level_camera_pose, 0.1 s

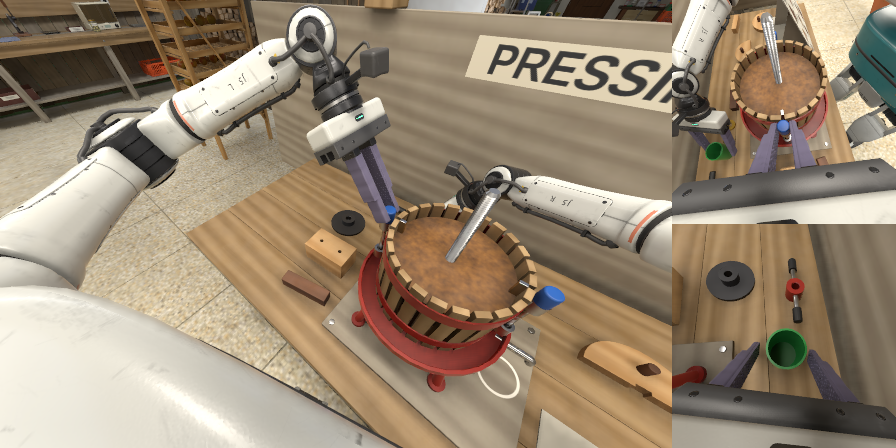R 252 486 456, -30 87 40, 80 0 60, 86. L 85 264 277, 45 81 -38, -64 0 -77, 21. Base. Camera 530, 0 73 68, 100 0 0
R563622364470587540580500560086 L521566319545581462436500423021 B500500500

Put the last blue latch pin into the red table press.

L521566319545581462436500423000
